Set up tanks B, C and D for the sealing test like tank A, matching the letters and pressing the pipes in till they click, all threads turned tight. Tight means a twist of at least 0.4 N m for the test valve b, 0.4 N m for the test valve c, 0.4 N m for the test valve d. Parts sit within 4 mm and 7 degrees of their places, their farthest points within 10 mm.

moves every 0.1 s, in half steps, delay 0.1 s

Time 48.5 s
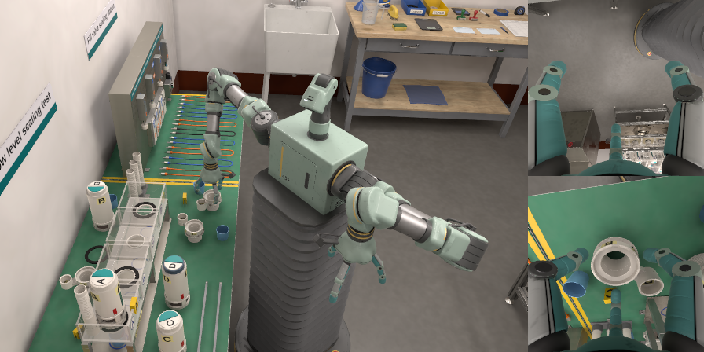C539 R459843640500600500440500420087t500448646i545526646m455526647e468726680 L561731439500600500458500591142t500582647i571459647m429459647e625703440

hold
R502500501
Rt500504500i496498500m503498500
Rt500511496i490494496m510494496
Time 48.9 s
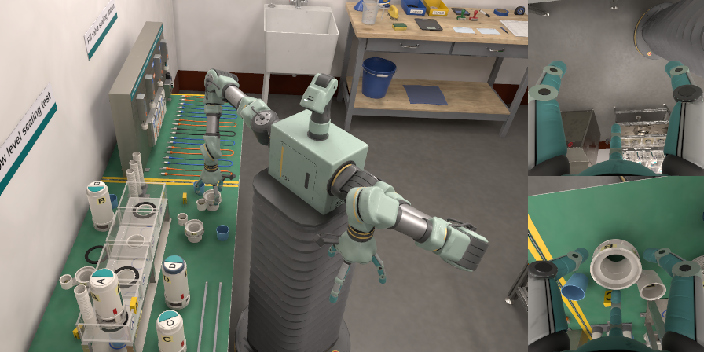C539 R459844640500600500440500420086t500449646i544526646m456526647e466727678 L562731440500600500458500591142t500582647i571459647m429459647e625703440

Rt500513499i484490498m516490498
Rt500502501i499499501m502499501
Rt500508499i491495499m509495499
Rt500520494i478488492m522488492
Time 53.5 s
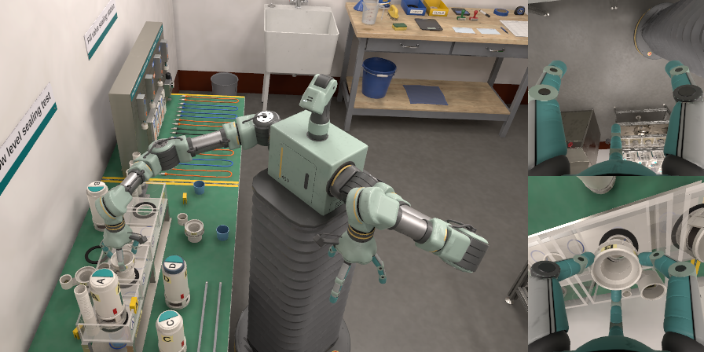C539 R395807515500600501428501430068t500458644i536522645m463522645e426745579 L562731440500600500458500591142t500582647i571459647m429459647e625703440

hold
hold
R501496503
hold
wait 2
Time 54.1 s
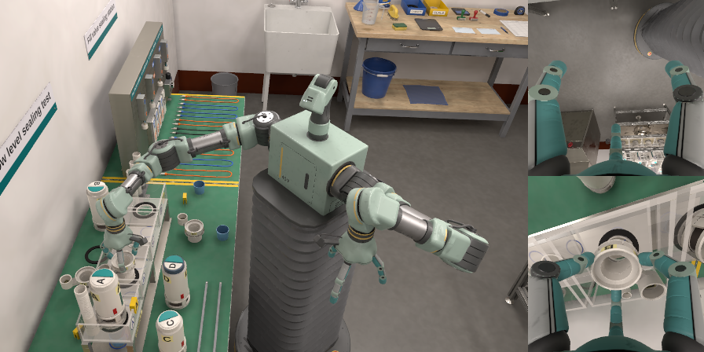C539 R395808515500600501429501430068t500458644i536522645m463522645e426746579 L562731439500600500458500591142t500582647i571459647m429459647e625703440

hold
hold
R502496505
hold
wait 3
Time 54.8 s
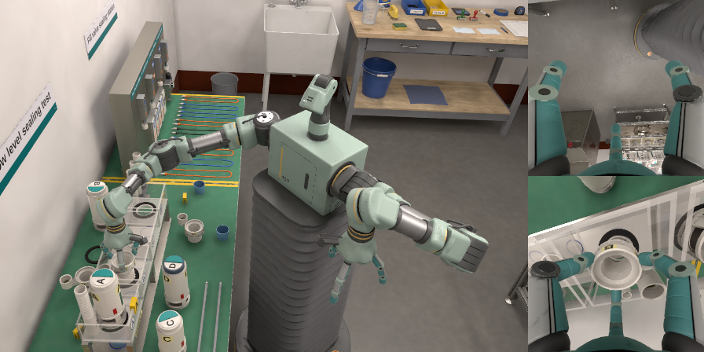C539 R395808516500600501429500430068t500458644i536522645m463522645e426745579 L562731439500600500458500591142t500582647i571459647m429459647e625703440

R500502500499502502500
R498510499
R499516497496504503500
R498520499
R500522500
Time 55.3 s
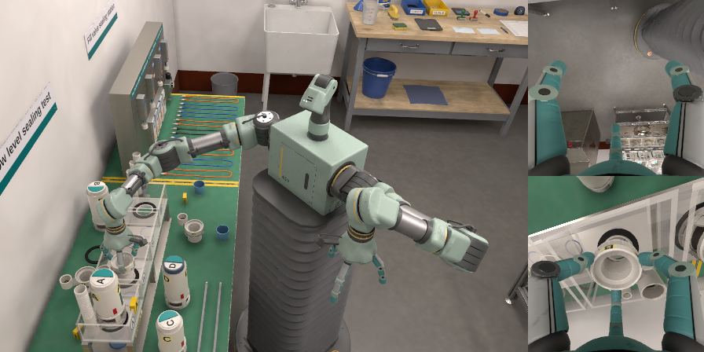C539 R395810515499600500428500431068t500458644i536522645m463522645e426746579 L562731439500600500458500591142t500582647i571459647m429459647e625703440

R501526503
R501530503
R501534503
R501538503
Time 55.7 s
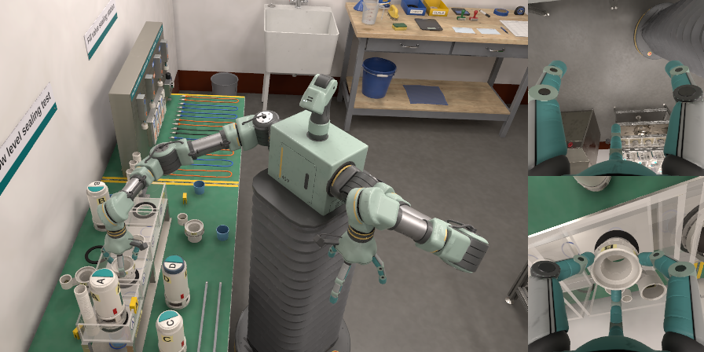C539 R394814515499600499427499431068t500458644i536522645m463522645e427749578 L562731439500600500458500591142t500582647i571459647m429459647e625703440

R503540504
R503536504
R501528503
Ri468479484m533478484
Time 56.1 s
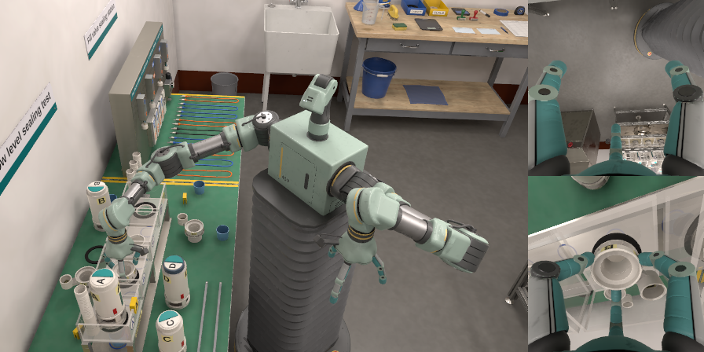C539 R394820515499600499427499431068t500458644i536522645m463522645e428752578 L562731439500600500458500591142t500582647i571459647m429459647e625703440

hold
hold
hold
hold
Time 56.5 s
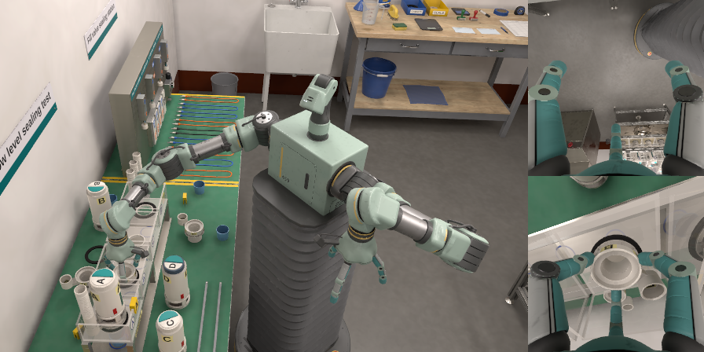C539 R394822514499600499427499431068t500458644i536521645m463522645e428753577 L562731439500600500458500591142t500582647i571459647m429459647e625703440

Rt500527491i468480485m532478484
hold
R502500505
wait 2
Rt500526492i469481486m531479485
hold
R500502504500500500500t500520495i476485491m524483491
Rt500507499i491495498m509494498
Rt500499501i500500501m500500501
Rt500498502i502501502m499501502
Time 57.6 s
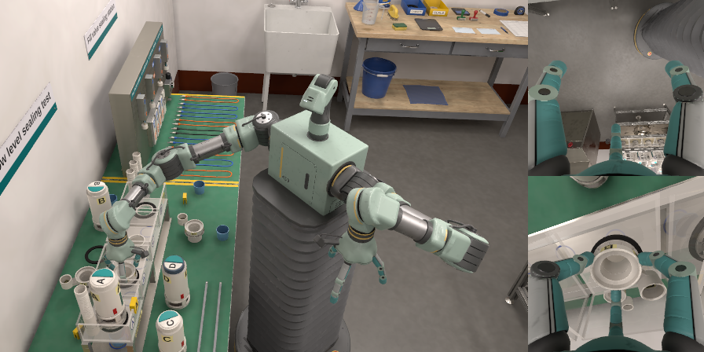C539 R394822515499600500427499431069t500457644i536522645m463522645e428753577 L562731439500600500458500591142t500582647i571459647m429459647e625703440

R503502504t500497502i503501502m498501502
Rt500497501i503501501m497502501
Ri502501500
Rt500498500m499501500
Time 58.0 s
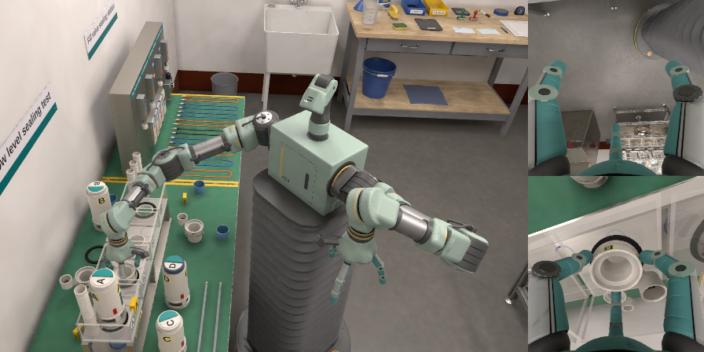C539 R394823515499600500427499431076t500454647i539523647m460523647e428754577 L562731439500600500458500591142t500582647i571459647m429459647e625703440

R501492503
R501476503i501500500
R501454503
R501420503
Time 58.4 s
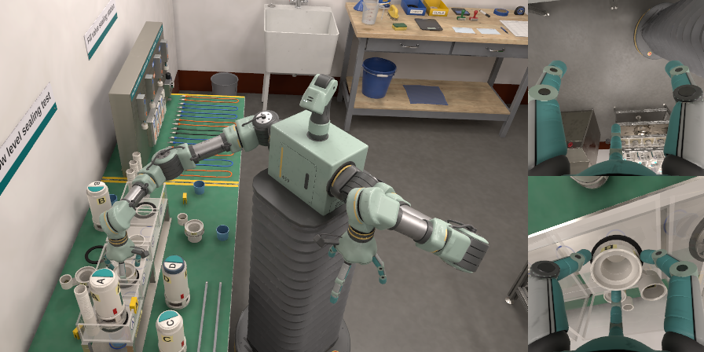C539 R394822515499600500427499431079t500452647i541524646m459524647e428753577 L562731439500600500458500591142t500582647i571459647m429459647e625703440

R501394507t500504500i496498499m503497499
R499384533t500510493i490494490m510494490
R496388565t500512490i490494490m510494490
R494402598t500512488i489494488m511494488
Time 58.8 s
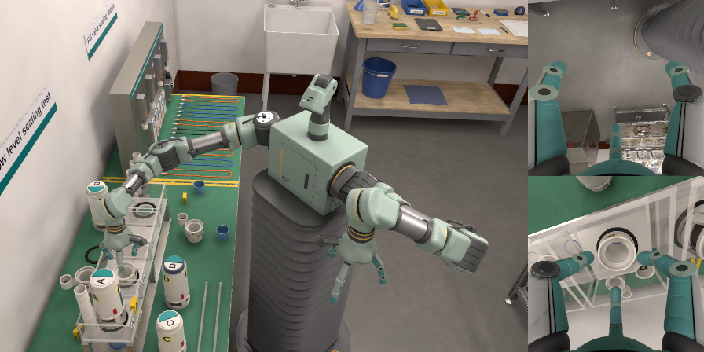C539 R394807516499600499427498431064t500459643i534520641m466520642e426746580 L562731439500600500458500591142t500582647i571459647m429459647e625703440

R492414620t500511492i490494494m510494493
R491422630i491494497m510494496
R492426633i493496499
R492426633t500503499
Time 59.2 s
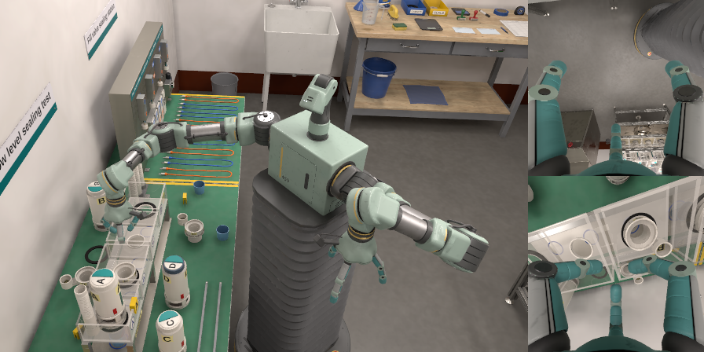C539 R393794534498600499427498431037t500472633i523513633m477513633e422739596 L562731439500600500458500591142t500582647i571459647m429459647e625703440

R492428633t500503500
R492428633t500496501i496498498m504497498
R492430633t500503500i500500499m501500500
R492430633i501500500m499500500
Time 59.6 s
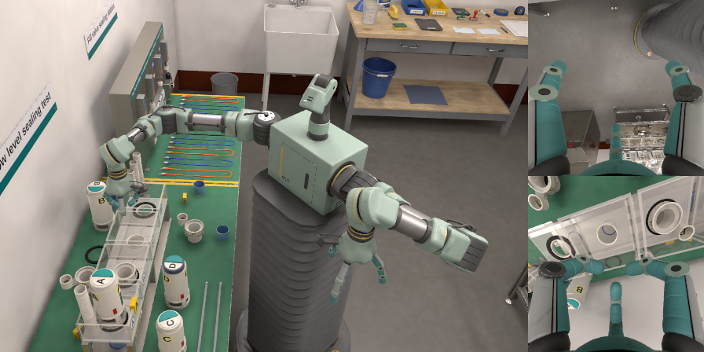C539 R391783554498600499427498431031t500472633i519511632m481511632e423732615 L562731439500600500458500591142t500582647i571459647m429459647e625703440

R491430635501500498500m498501501
R491430635
R491432630
R494440616
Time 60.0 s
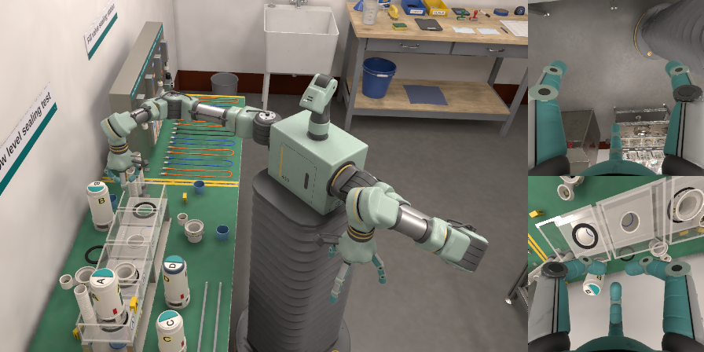C539 R389773574499600499427499431030t500477633i520511632m480511633e427727631 L562731440500600500458500591142t500582647i571459647m429459647e625703440

R496450595
R499466563
hold
hold
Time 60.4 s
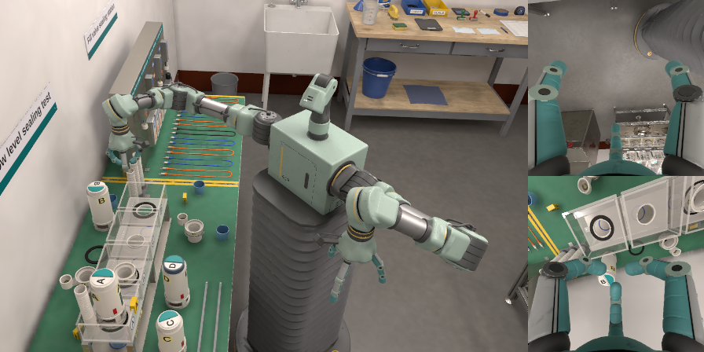C539 R388765588499600499427499431030t500477633i520511632m480511633e431724641 L562731440500600500458500591142t500582647i571459647m429459647e625703440

hold
hold
hold
B500500501
B500499508
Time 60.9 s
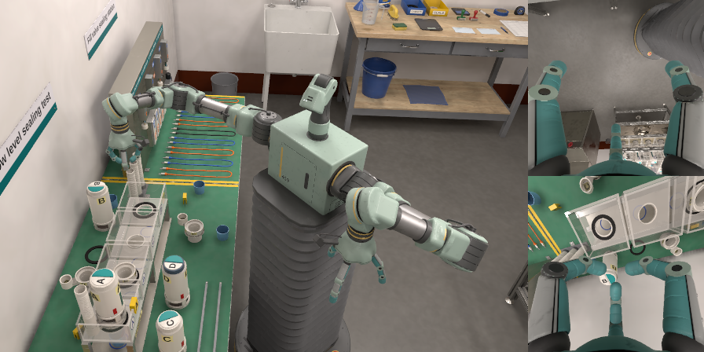C539 R388765589499600500427499431030t500477633i520511632m480511633e432724642 L561731439500600500458500591142t500582647i571459647m429459647e625703440

B501499521
R502498501 B502498537
B503497550
B503496562
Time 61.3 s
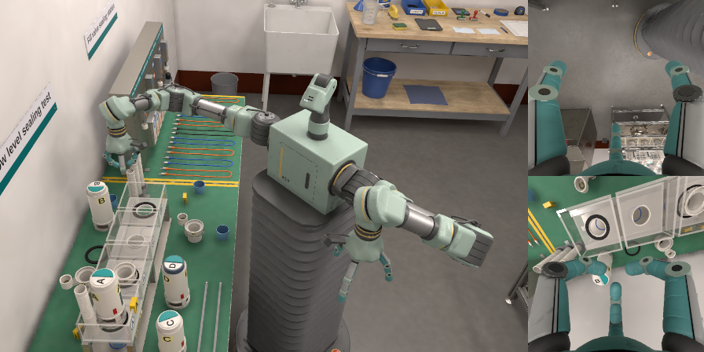C539 R386765580499600499431499428030t500477633i520511632m480511633e427724635 L568731441500600500453500588142t500582647i571459647m429459647e631703444

B503495570
B503495575
B504495576
B504496575
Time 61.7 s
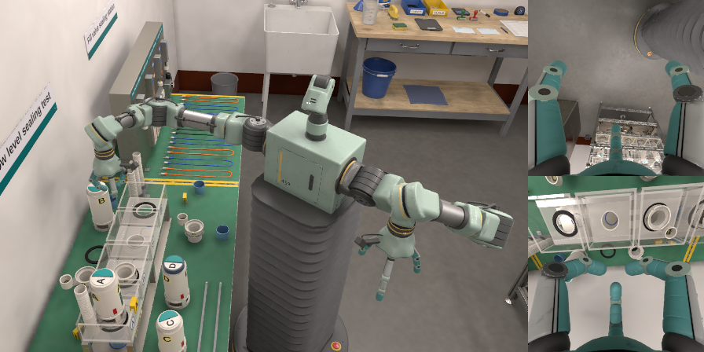C539 R384765548500600500446499416030t500477633i520511632m480511633e414724610 L589731445500600500437500578142t500582647i571459647m429459647e651703461

B503496569
B502496560
B502497547
B502498533
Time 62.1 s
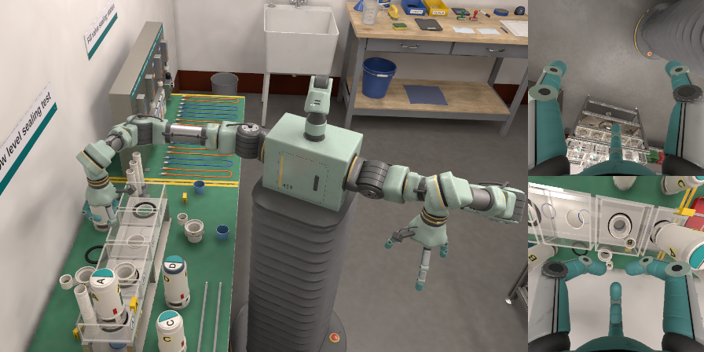C539 R390765512500600500466499406030t500477633i520511632m480511633e405724577 L612731455500600500422500563142t500582647i571459647m429459647e669703486

B501499518
hold
hold
B500500500
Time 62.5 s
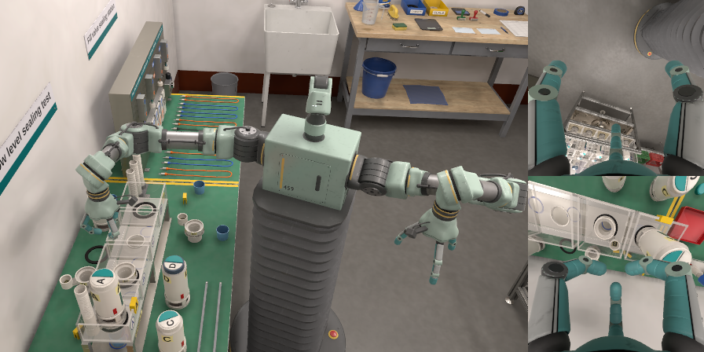C539 R392765504500600500470499405030t500477633i520511632m480511633e404724572 L616731458500600500419500559142t500582647i571459647m429459647e672703490

R501502503 L501502503
R502512501e501514494 L502512501e499512497
R502526501e501530494 L502528501e499528497
R502544501e500546496 L504544502e499546497
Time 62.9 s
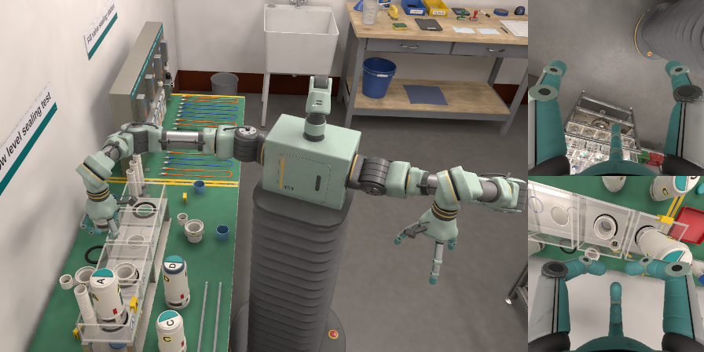C539 R392766504500600499470499405030t500477633i520511632m480511633e404724572 L616732459500600500419500559142t500582647i571459647m429459647e672703489

R504560502e500558496 L503560504e501560498
R501564503e500562496 L501564503e499562497
R501562503e500562496 L501562503e499560497
R501554503e500556496 L501554503e496554498
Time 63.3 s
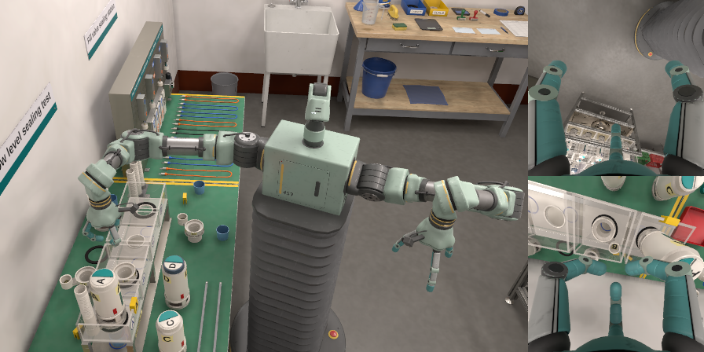C539 R392774504500600499470499405030t500477633i520511632m480511633e404732572 L616740458500600500419500559142t500582647i571459647m429459647e672711489

R501554503e500558496 L501556503e498556499
R501554503e501560494 L501556503e496558498
R501558503e501564494 L501558503e497560496
R502558501e501562494 L502558501e499560497
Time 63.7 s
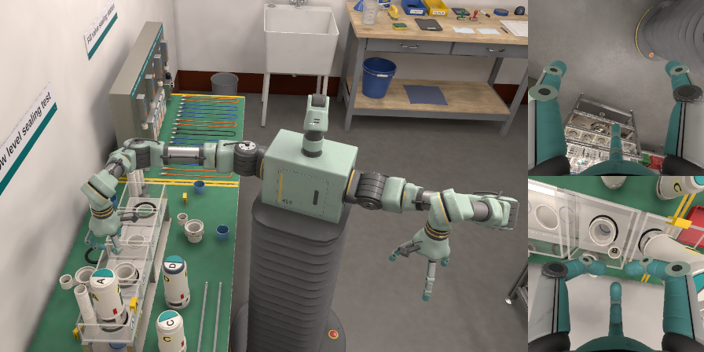C539 R392783504500600499470499405030t500477633i520511632m480511633e404741572 L616749459500600500419500559142t500582647i571459647m429459647e672721490

R502556501e501558494 L502556501e499558497
R502554501e500556496 L504554502e498556499
R501552503e501558494 L503552504e498556499
R503546504e501556494 L503546504e496552498
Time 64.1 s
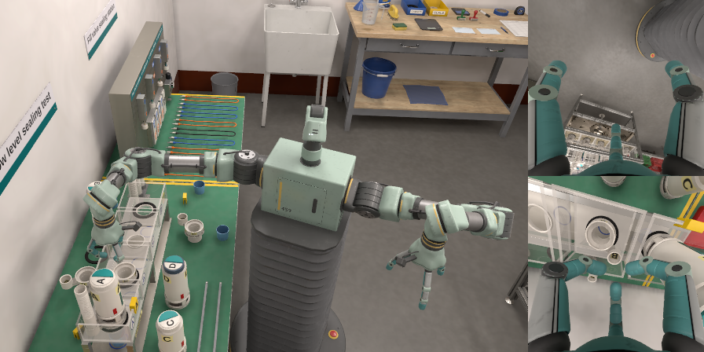C539 R392794504500600499470499405030t500477633i520511632m480511633e404752572 L616760458500600500419500559142t500582647i571459647m429459647e672732490

R503532504e501544494 L501534503e495538497
R502516501
hold
hold
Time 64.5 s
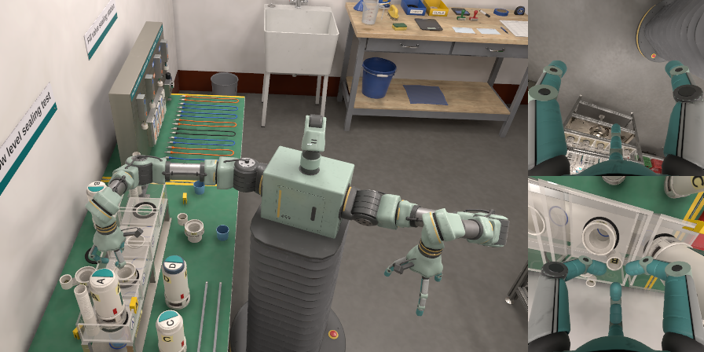C539 R392799504500600499470499405030t500477633i520511632m480511633e404758572 L616765459500600500419500559142t500582647i571459647m429459647e672737490

R501500503
hold
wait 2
R476500517501490498500
R449502534501480498500
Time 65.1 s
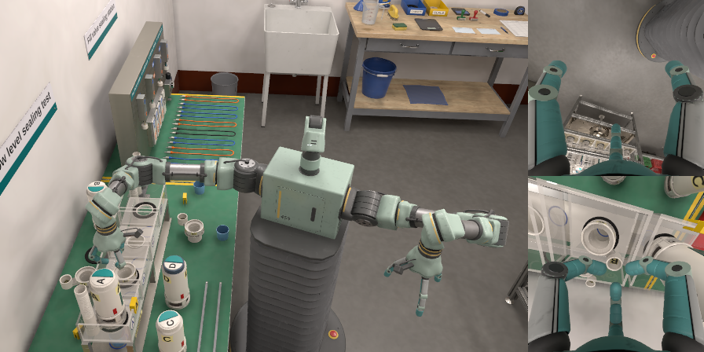C539 R391799504500600499471499404030t500477633i520511632m480511633e404758572 L616765458500600500419500559142t500582647i571459647m429459647e672737490

R416506558502468496500
R397508577503458495500
R390510594503452495500
R394512605503448495500
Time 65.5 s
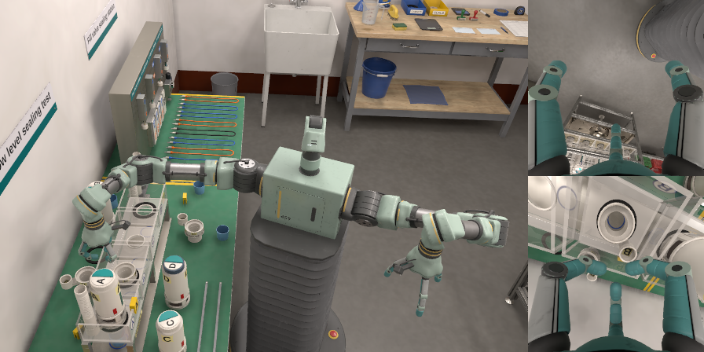C539 R380800512502600501486501401030t500477633i520511632m480511633e404759574 L616765459500600500419500559142t500582647i571459647m429459647e672737490

R404520612503446495500
R414528618505444496500
R426542622505446496500
R436558624506446497500
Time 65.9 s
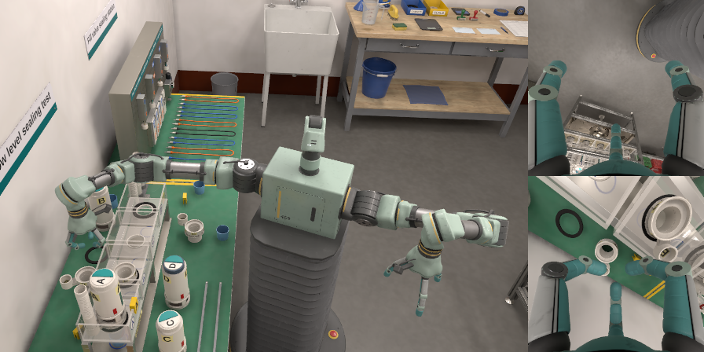C539 R364804529505600503515502401030t500477633i520511632m480511633e404761580 L616765459500600500419500559142t500582647i571459647m429459647e672737490

R448576622506450497500
R460594617505454498500
R471606609505458498500
R478614603504460497500
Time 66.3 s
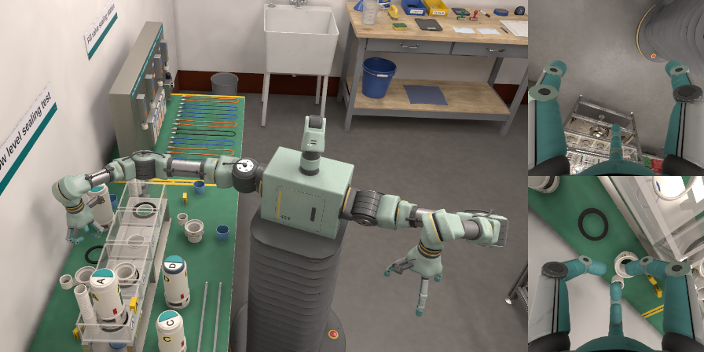C539 R356816547506600507539504408030t500477633i520511632m480511633e405764587 L616765459500600500419500559142t500582647i571459647m429459647e672737490

R486618601504462497500
R491622599503464499500
R499622598504466500500
R502618596504468500500
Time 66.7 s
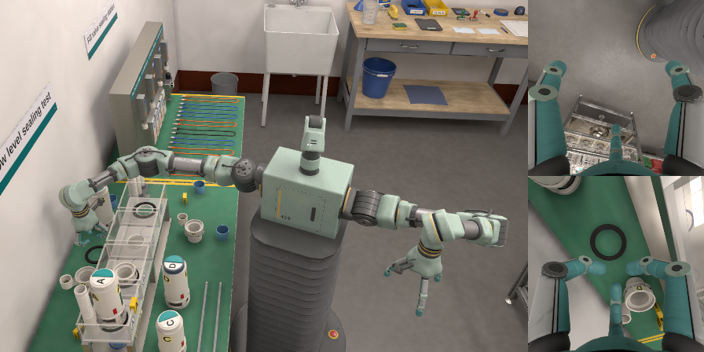C539 R353835562506599510557505418030t500477633i520511632m480511633e407766595 L616765459500600500419500559142t500582647i571459647m429459647e672737489

R506600584504472500500
R508578567502478501500
R507552547
R506532528500490500500
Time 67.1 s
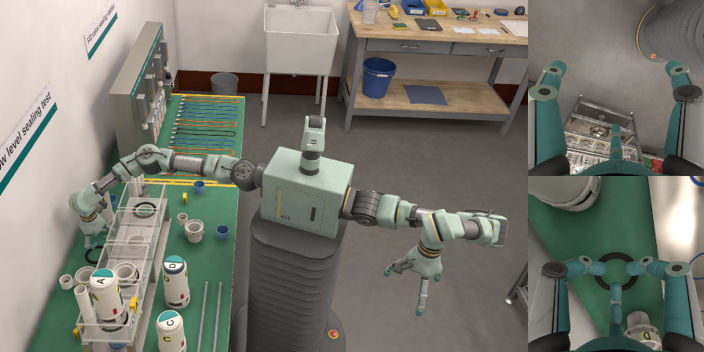C539 R354850575504599513568507427030t500477633i520511632m480511633e408767600 L616765459500600500419500559142t500582647i571459647m429459647e671737489

R503514515
hold
R503500504
hold
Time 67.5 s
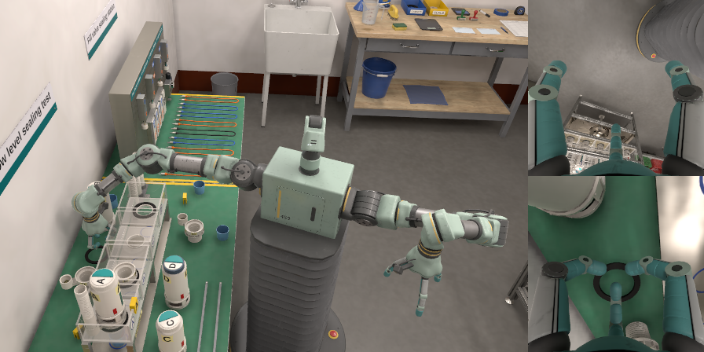C539 R354853577504599513570507429030t500477633i520511632m480511633e408767601 L616765459500600500419500559142t500582647i571459647m429459647e671737489

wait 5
R503496499
hold
hold
hold
R504516497
R504532497
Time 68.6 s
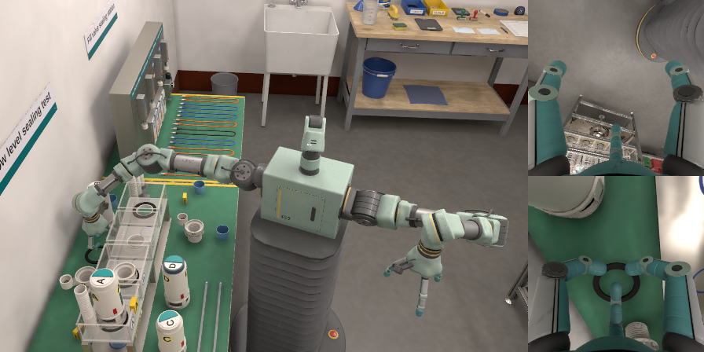C539 R354854577504599513570507429030t500477633i520511632m480511633e408767601 L616765459500600500419500559142t500582647i571459647m429459647e671737489

R505544498
R503542499
R503532499
R502520501
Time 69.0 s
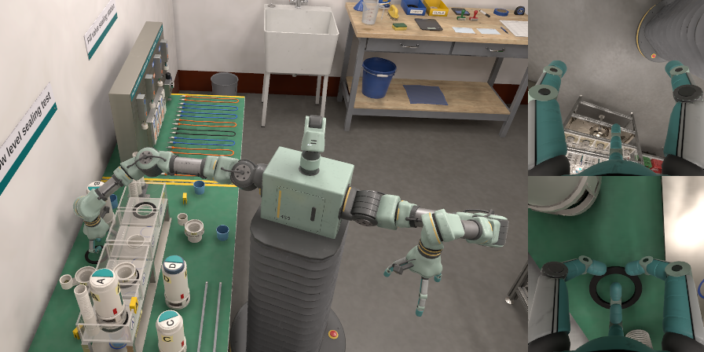C539 R354859576504599513570507429030t500477633i520511632m480511633e408769598 L616765459500600500419500559142t500582647i571459647m429459647e671737489

R502510501
hold
hold
Rt500504500i496498500m503499500
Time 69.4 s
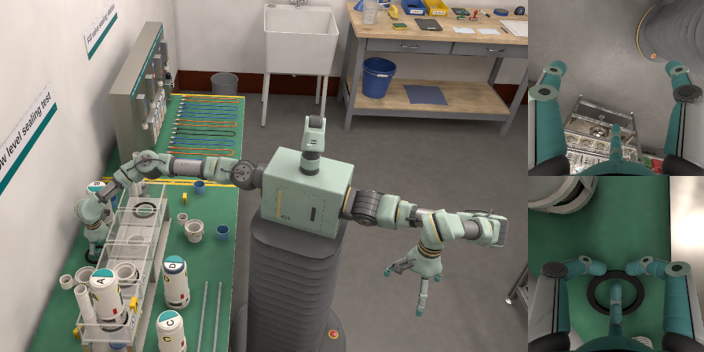C539 R354862576504599513570507429030t500477633i520511632m480511632e407771597 L616765459500600500419500559142t500582647i571459647m429459647e671737489

Rt500505500m504498500
Ri496498500
Rt500504500i496498500m504498501
Rt500503500i496498500m504498501
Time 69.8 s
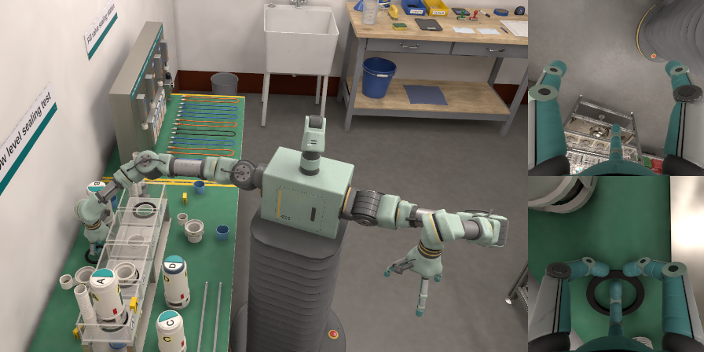C539 R354862576504599513570507429021t500481633i516509633m484509632e407771597 L616765459500600500419500559142t500582647i571459647m429459647e671737489

Rt500504500i496498500
Rt500504500i496498500m504498501
Rt500504500i496497500m504498500
Rt500500499i499499499m501500499
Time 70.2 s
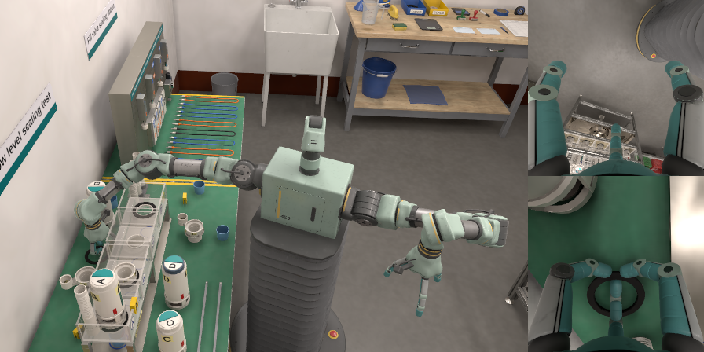C539 R354862576504599513570507429014t500485633i513507633m487508633e407771597 L616765459500600500419500559142t500582647i571459647m429459647e671737489

Rt500502497i496498496m503498497
Rt500503497i495498496m505497496
hold
Rm504497498
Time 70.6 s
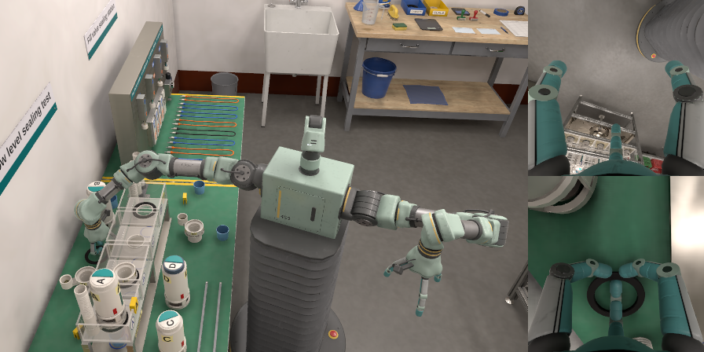C539 R354862576504599513570507429013t500485632i512506633m487508632e407771597 L616765459500600500419500559142t500582647i571459647m429459647e671737489

hold
hold
R502490501
R502480501
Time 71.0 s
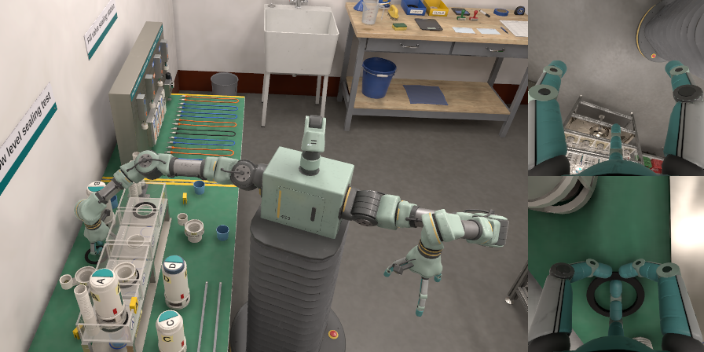C539 R354862576504599513570507429013t500485632i512507633m487507632e407771597 L616765459500600500419500559142t500582647i571459647m429459647e671737489

R502462501
R504440500
R509410500
R514382498
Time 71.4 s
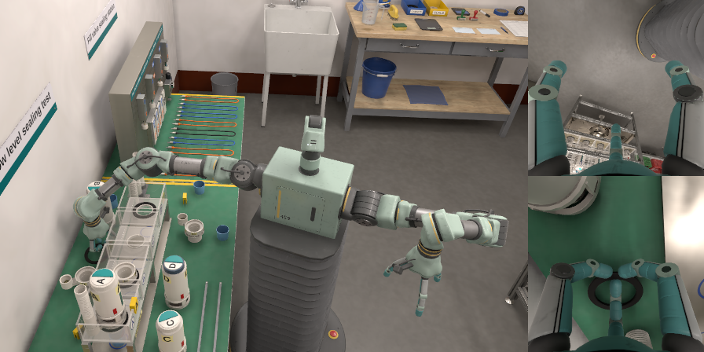C539 R355855576504599514570507429013t500486632i512506632m486507633e408767600 L616765459500600500419500559142t500582647i571459647m429459647e671737489

R521362495500498500500
R523352494502496501500i496500498m506497497
R526348493e517462545
R525348495502496501500
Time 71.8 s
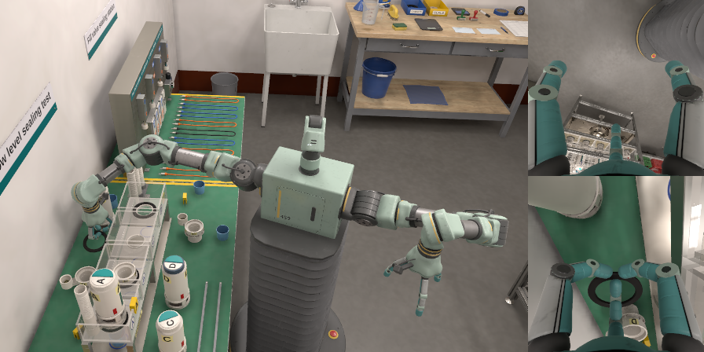C539 R357837575503599514571507430013t500486632i511506632m486507633e410761606 L616765459500600500419500559142t500582647i571459647m429459647e671737489

R527348496501496498500
R530350495501494498500
R540354492503492499500t500502499i496500498m506496495
R557366486503488499500
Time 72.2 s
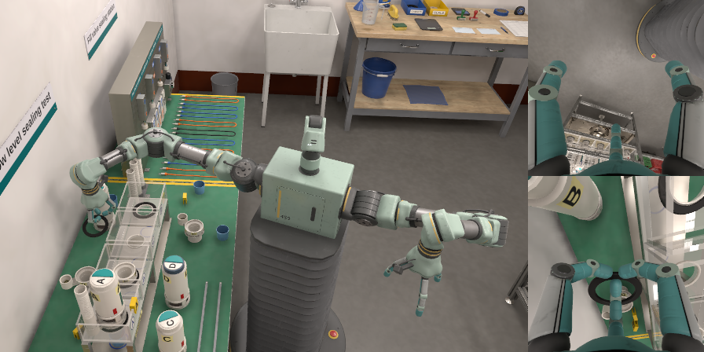C539 R361814574503599514573507432012t500486632i511506632m486507633e412756612 L616765459500600500419500559142t500582647i571459647m429459647e671737489

R584396476504484500500
R610432469505480498500e518470527
R632470462507476499500e518474527
R638502463508474497500
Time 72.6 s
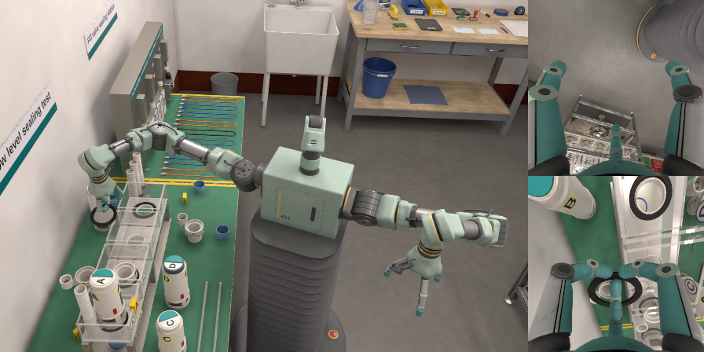C539 R373799571502599517578509438013t500486632i511506632m486507633e414751615 L616765459500600500419500559142t500582647i571459647m429459647e671737489

R626538466506476497500
R606570474505482498500
R571598485504488497500
R539610493
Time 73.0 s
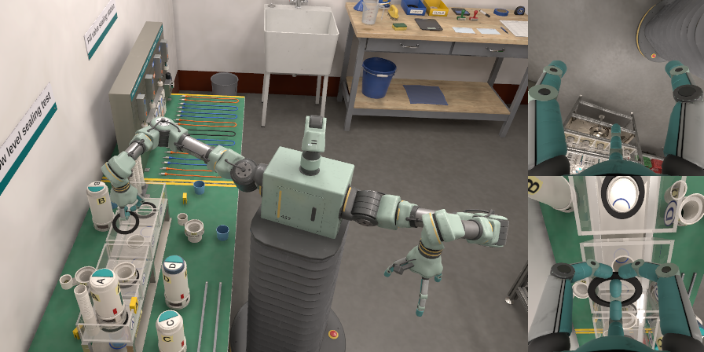C539 R392804566500598521585511448013t500486632i511506632m486507633e417749619 L616765459500600500419500559142t500582647i571459647m429459647e671737489

R516600499
R506578501498498499500
R503550504t500501499i496501498
R501530503
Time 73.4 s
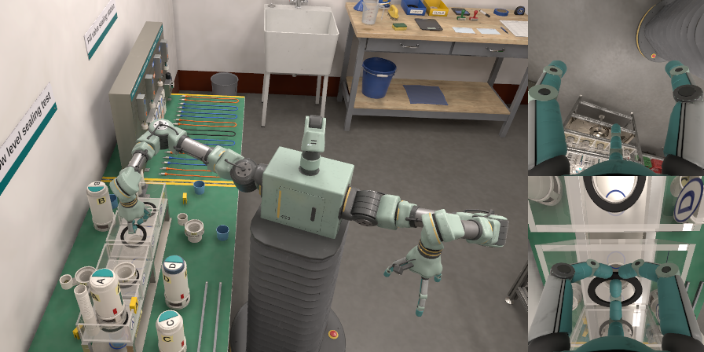C539 R395819565500598521586511450013t500486632i511506632m486507633e416752619 L616765459500600500419500559142t500582647i571459647m429459647e671737489

hold
hold
R502500501
hold
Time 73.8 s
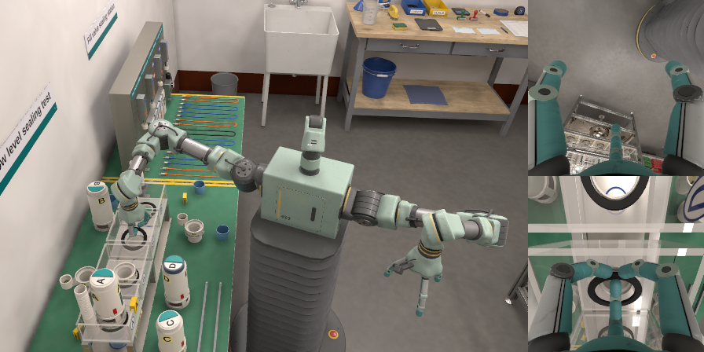C539 R395822565500598521586511450013t500486632i511506632m486507633e416752619 L616765459500600500419500559142t500582647i571459647m429459647e671737489

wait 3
R502510505
R502522510i497501499
R503532513e502508505
R503532515e502510505
